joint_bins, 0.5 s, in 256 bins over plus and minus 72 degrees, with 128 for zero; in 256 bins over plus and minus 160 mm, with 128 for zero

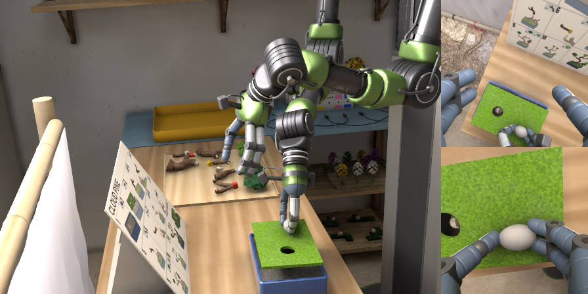R joints -43 12 68 15 -40 147, 464 138 109, 12 -3 -99, -42 -91 -2, 29, tips 0 -23 145, 12 23 146, -12 23 146. L joints 1 11 101 39 -92 86, 607 161 311, 39 1 -92, -4 -100 -3, 85, tips 0 52 146, 12 -50 147, -12 -50 147. Torso joints 784. Base. Camera 1070 1118 734, -38 -86 -34, -90 43 -6

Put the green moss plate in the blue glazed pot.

128 131 117 131 136 124 29 128 128 128 128 128 128 128 128 128 128 128 128 128 128 128 172 128 128 128 128 128 128 128 128 128 128 128 128 128
